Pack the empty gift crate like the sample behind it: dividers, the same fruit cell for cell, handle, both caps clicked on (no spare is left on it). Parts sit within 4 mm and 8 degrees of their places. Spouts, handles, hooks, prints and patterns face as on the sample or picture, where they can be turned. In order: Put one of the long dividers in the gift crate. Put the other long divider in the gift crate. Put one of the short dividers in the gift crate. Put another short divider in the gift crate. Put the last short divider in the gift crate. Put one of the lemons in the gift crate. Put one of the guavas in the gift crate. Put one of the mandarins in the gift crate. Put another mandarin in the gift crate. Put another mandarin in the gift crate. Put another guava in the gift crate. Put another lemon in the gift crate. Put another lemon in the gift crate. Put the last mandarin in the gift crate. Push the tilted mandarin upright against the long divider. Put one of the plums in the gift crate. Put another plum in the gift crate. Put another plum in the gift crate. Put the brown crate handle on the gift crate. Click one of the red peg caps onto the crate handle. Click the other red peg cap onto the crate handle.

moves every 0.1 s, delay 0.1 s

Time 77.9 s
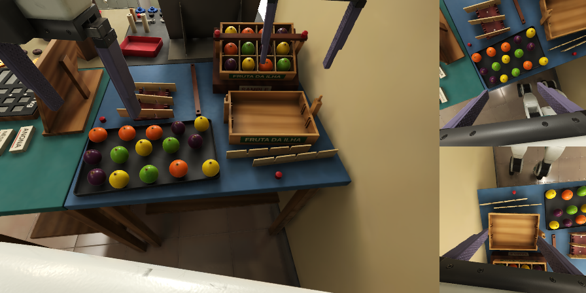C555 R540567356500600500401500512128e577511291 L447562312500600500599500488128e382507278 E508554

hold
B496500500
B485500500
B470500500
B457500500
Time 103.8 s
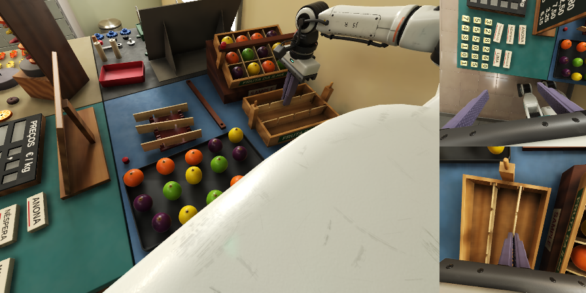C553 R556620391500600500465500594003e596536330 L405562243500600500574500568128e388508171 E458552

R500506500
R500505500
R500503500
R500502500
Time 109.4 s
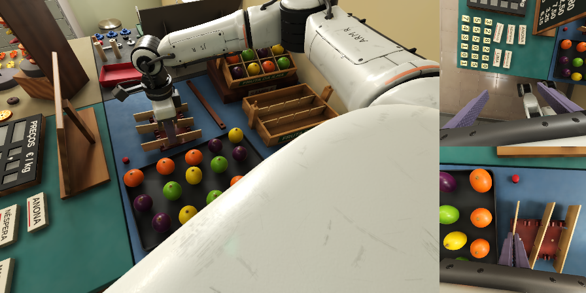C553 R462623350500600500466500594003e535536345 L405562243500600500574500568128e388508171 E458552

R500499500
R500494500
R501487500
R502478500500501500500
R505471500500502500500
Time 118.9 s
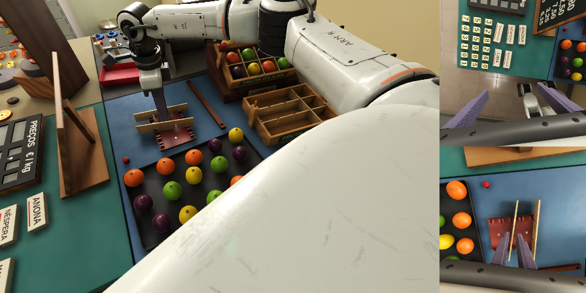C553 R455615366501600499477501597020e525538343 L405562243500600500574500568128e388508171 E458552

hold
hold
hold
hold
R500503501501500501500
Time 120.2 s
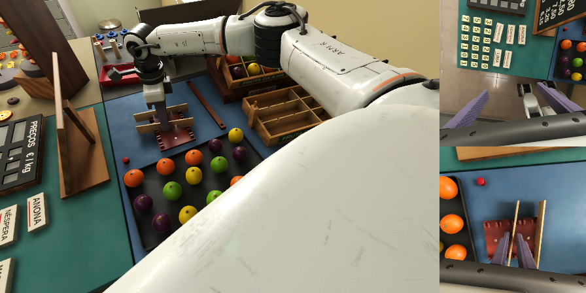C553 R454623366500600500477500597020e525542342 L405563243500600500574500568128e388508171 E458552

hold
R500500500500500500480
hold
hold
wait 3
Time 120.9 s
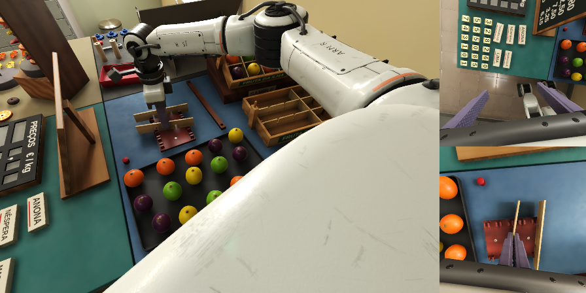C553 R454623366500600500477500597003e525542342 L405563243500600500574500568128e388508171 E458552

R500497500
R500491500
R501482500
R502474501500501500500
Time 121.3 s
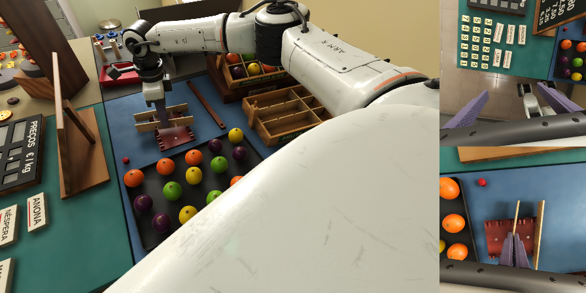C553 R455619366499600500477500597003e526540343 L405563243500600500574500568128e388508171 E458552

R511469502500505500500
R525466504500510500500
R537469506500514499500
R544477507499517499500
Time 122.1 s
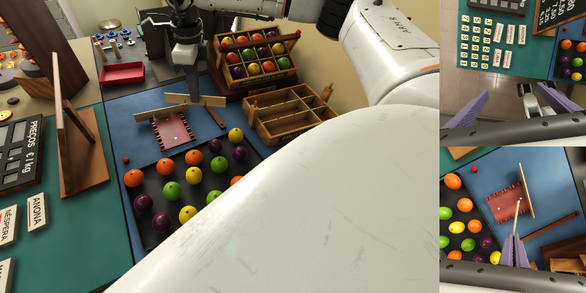C553 R486599372501600500518500598003e556531346 L405563243500600500574500568128e388508171 E458552

R548491507500518499500
R548490508500518499500
R549490508499517499500
R548491507499517499500
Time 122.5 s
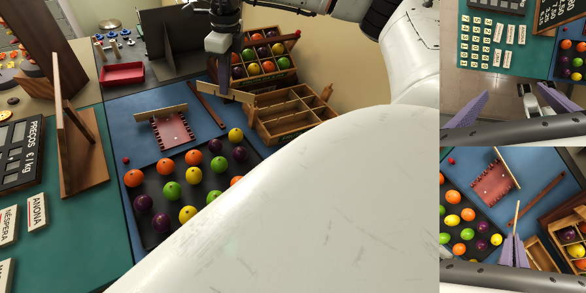C553 R507594375501600499544500590003e573531342 L405563243500600500574500568128e388508171 E458552

R548490507499518499500
R548490507499518498500
R548491508499518499500
R548491508500517499500
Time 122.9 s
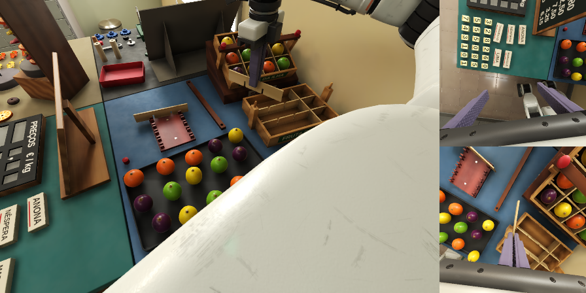C553 R529590379502600497568501574003e587532335 L405563243500600500574500568128e388508171 E458552

R549493507500517499500
R548499507499518499500
R544511507499518499500
R538525506499518499500
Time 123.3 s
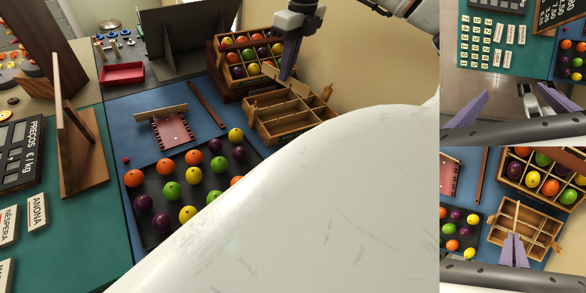C553 R550590382502600496585501552003e597534328 L405563243500600500574500568128e388508171 E458552

R528535505500515499500
R516540503500511499500
R508535501500507499500
R503524501
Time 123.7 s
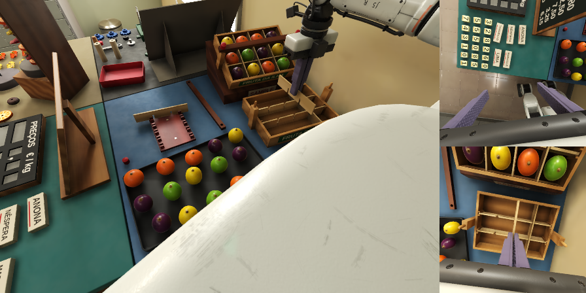C553 R559606383502600494593500536003e600536326 L405562243500600500574500568128e388508171 E458552

R500513500501501501500
hold
R500501500500500500500
hold
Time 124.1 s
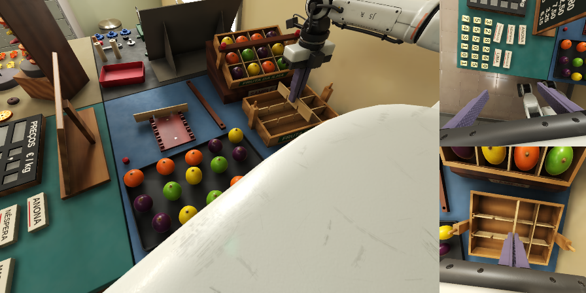C553 R559610384502600495594500535003e601536325 L405562243500600500574500568128e388508171 E458552

hold
R500501500
R500503500
R500505500
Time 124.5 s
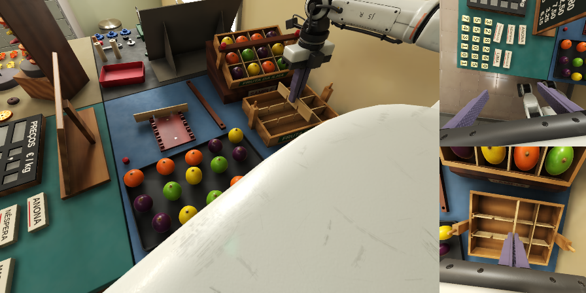C553 R559610384502600495594500535003e600536326 L405563243500600500574500568128e388508171 E458552

R499505500499500500500
R499505500
R500505501
R499504503501500500500
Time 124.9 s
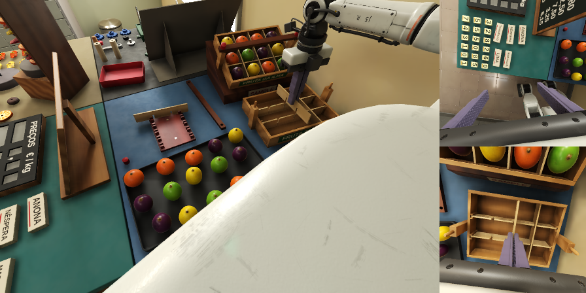C553 R559613384502600494594500535003e600536326 L405563243500600500574500568128e388508171 E458552

R499503503502500500500
R499504501502500501500
R500505500503500502500
R500505500
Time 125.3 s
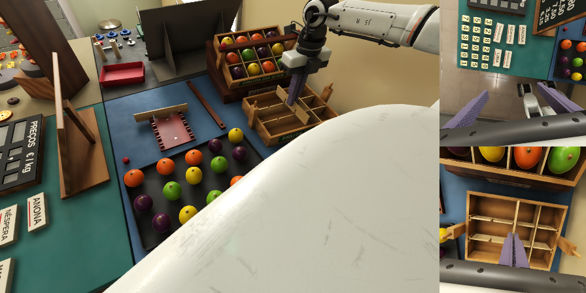C553 R558615384501600498594500535003e601537325 L405563243500600500574500568128e388508171 E458552

R500506500501500500500
R500506500501500500500
R500506500502500500500
R500505500
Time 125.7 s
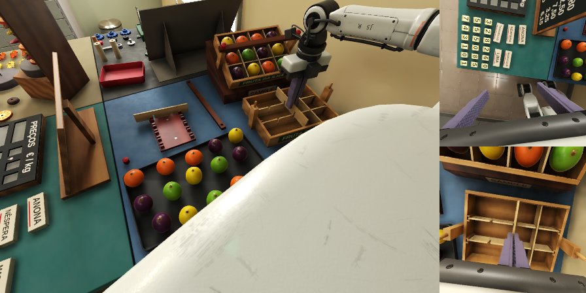C553 R559617384500600500594500535003e602537324 L405563243500600500574500568128e388508171 E458552

R500505500
R500506500
R500506500
R500506500
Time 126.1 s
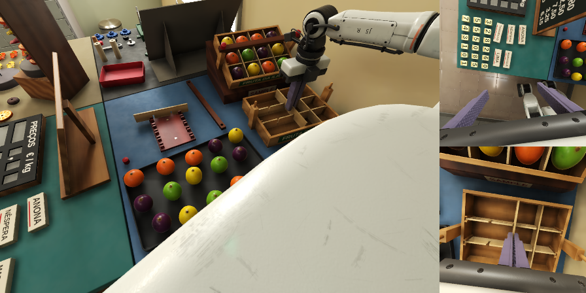C553 R559620384500600500594500535003e602537324 L405563243500600500574500568128e388508171 E458552

R500506500
R500505500
R500505500
R500504500
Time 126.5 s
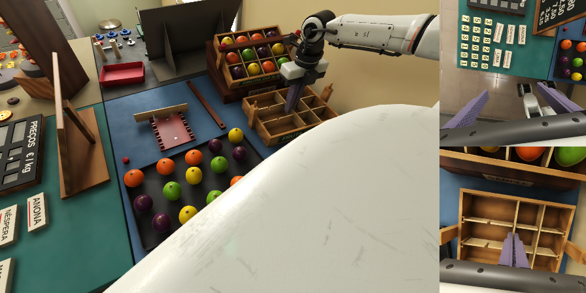C553 R559622384500600500594500535003e601537325 L405562243500600500574500568128e388508171 E458552

R500503500
hold
hold
R500500500500500500517
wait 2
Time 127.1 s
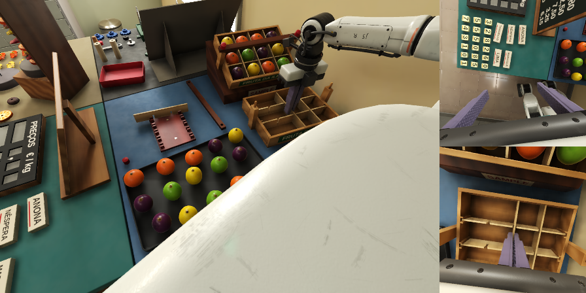C553 R559623384500600500594500535003e601537325 L405563243500600500574500568128e388508171 E458552

hold
hold
hold
hold
R500496500
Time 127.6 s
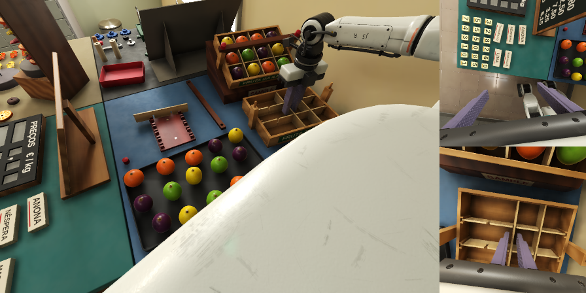C553 R559623384500600500594500535020e601537325 L405563243500600500574500568128e388508171 E458552

R500489500
R499477500500499500500
R497464500500496500500
R492457499500491500500
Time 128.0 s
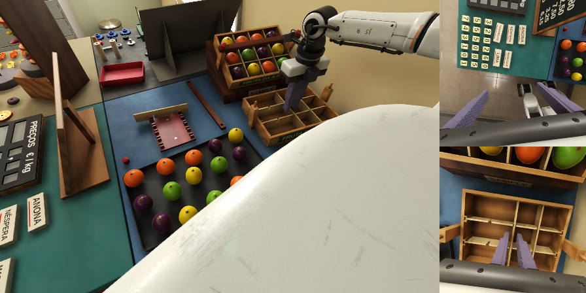C553 R558615384500600500593500537020e602536324 L405562243500600500574500568128e388508171 E458552

R483457499500486499500
R472466500500483498500
R463477500500482498500
R457489500501481499500
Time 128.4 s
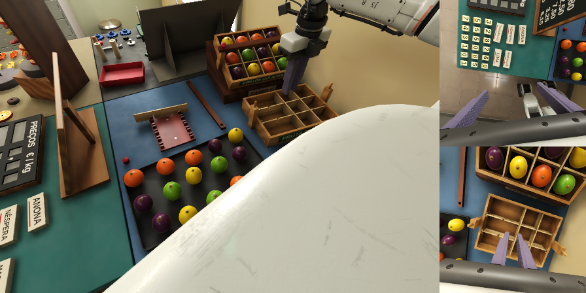C553 R549598384502600501583498556020e597535329 L405563243500600500574500568128e388508171 E458552

R454499499501481499500
R453505499501482499500e472497518
R453507499501482499500e470496517
R454507499501482500500
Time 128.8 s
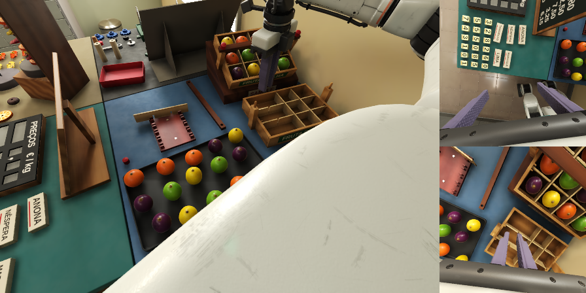C553 R528599383503600503563496577020e585535337 L405563243500600500574500568128e388508171 E458552

R454507500501482500500
R454507500501482500500
R453507499501482500500
R453507499502482500500
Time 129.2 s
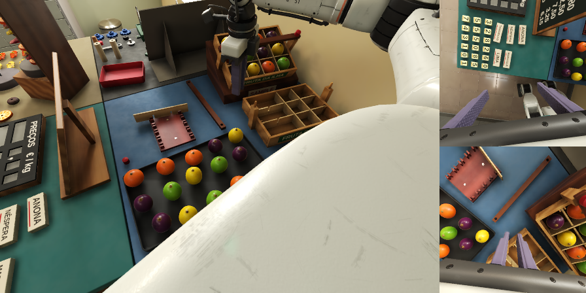C553 R508601383503600505539494592020e569535343 L405562243500600500574500568128e388508171 E458552

R453508500502482500500
R454507500502482500500
R453507499502482501500
R453507499501482501500
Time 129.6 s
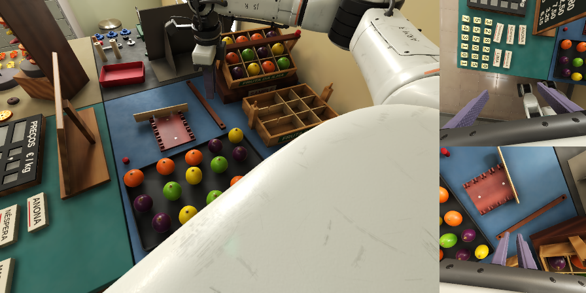C553 R486604382501600508511492599020e552536346 L405562243500600500574500568128e388508171 E458552

R453507500501482500500
R453507500502482500500
R453507499502482501500
R455509499502484501500
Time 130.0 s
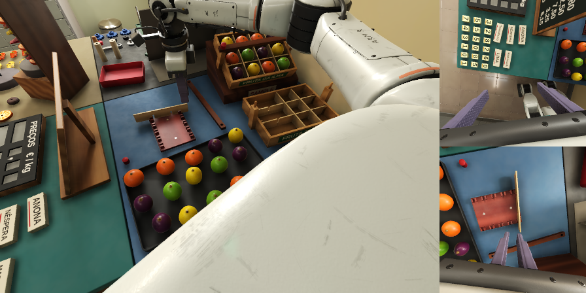C553 R465608382499600510483490598020e533538345 L405562243500600500574500568128e388508171 E458552

R457513499502488501500
R468515500501493501500
R483514500501497501500
R495510500
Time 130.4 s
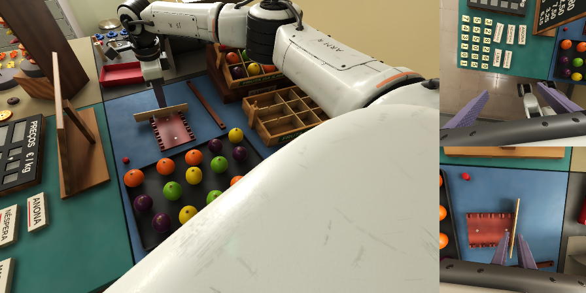C553 R449613381496599510468489594020e518541340 L405563243500600500574500568128e388508171 E458552

hold
R500500501500500500500
hold
hold
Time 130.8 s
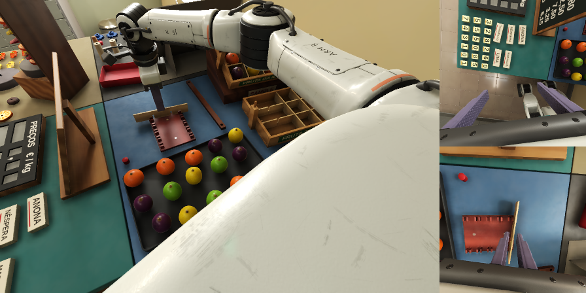C553 R449615381496599511468488594020e518542340 L405562243500600500574500568128e388508171 E458552

R500500500
R500503500
R499507501
R499513501
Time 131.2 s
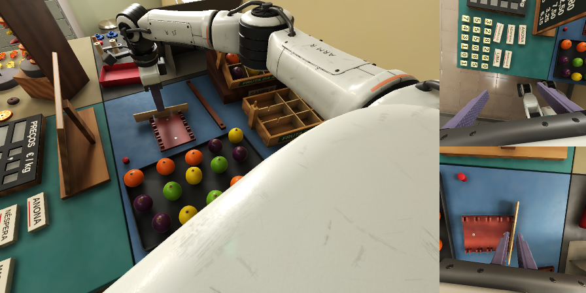C553 R448617381496599511468488594020e517542340 L405562243500600500574500568128e388508171 E458552

R499516500
R500514500501500500500
R500509500
R500505500
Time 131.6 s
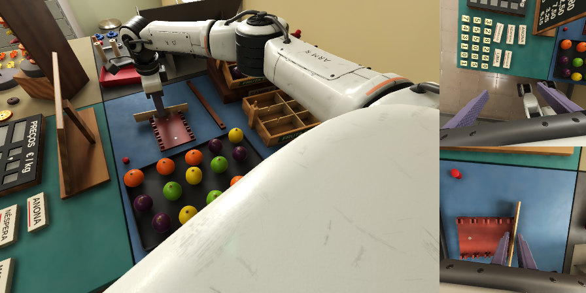C553 R448622381496599512468488594020e517545339 L405562243500600500574500568128e388508171 E458552

hold
hold
hold
R500500500500500500480
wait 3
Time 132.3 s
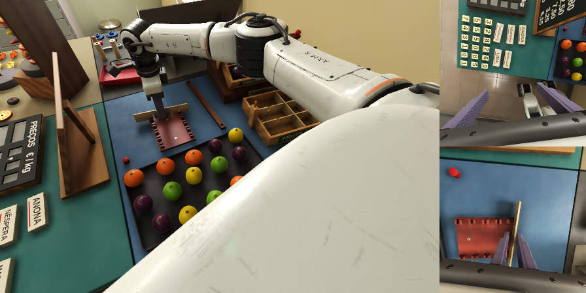C553 R448623381496599512468488594014e517545339 L405562243500600500574500568128e388508171 E458552

hold
hold
R500497500
R500491500
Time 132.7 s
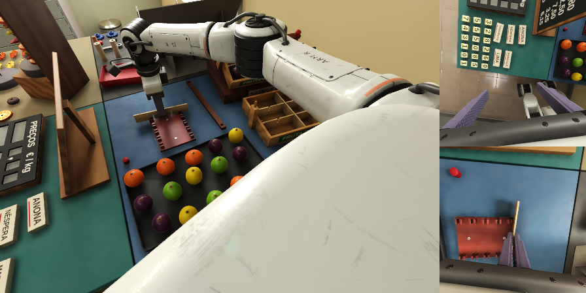C553 R448623381496599511467489594004e516545339 L405562243500600500574500568128e388508171 E458552

R503483499
R507472498502502500500
R517466494502506500500
R530469491501512500500e538480513
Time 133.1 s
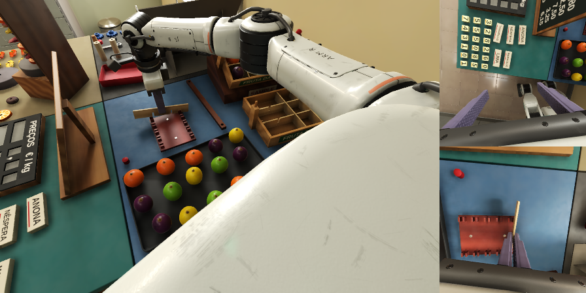C553 R451617381496599511467489594004e523541341 L405562243500600500574500568128e388508171 E458552

R539478486498517499500
R543485482495520497500
R541488486496519498500
R540489488497518498500
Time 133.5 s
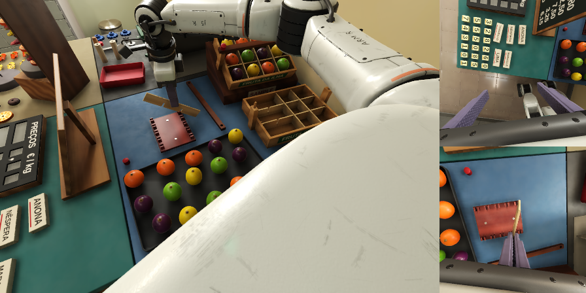C553 R467609377499599512490488599003e541537346 L405563243500600500574500568128e388508171 E458552

R540488489497518498500
R539487490497518499500
R539487492498517499500
R540488494498517499500
